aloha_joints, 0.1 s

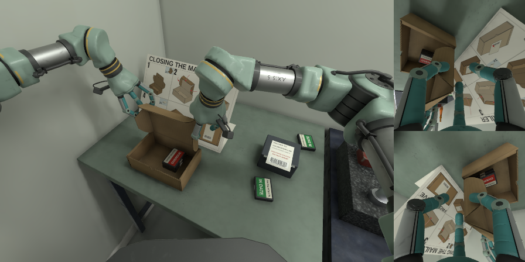R joints 92 22 -83 107 -141 109 139, 531 -28 184, 35 10 -93, -2 100 10, 46, tips 0 -31 147, 27 15 146, -27 16 147. L joints 99 33 -99 67 -93 86 41, 641 179 183, 12 -34 -93, 84 54 -9, 46, tips 0 31 146, 27 -15 147, -27 -16 147. Torso joints 432. Base. Camera 110 0 572, 72 -2 -69, -2 -100 0
[1.736, 0.570, -1.731, 1.177, -1.626, 1.503, 0.710, 0.32, 0.000, 0.031, 0.146, 0.027, -0.015, 0.147, -0.027, -0.016, 0.147, 1.599, 0.379, -1.444, 1.862, -2.463, 1.897, 2.431, 0.32, 0.000, -0.031, 0.147, 0.027, 0.015, 0.146, -0.027, 0.016, 0.147, 0.432, 0.000, 0.000, 0.000]

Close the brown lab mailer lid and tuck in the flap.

[1.723, 0.658, -1.716, 1.352, -1.653, 1.433, 0.831, 0.32, 0.000, 0.031, 0.147, 0.027, -0.015, 0.147, -0.028, -0.017, 0.147, 1.594, 0.335, -1.470, 1.918, -2.524, 1.923, 2.517, 0.33, 0.000, -0.031, 0.147, 0.027, 0.015, 0.147, -0.027, 0.016, 0.147, 0.432, 0.000, 0.000, 0.000]
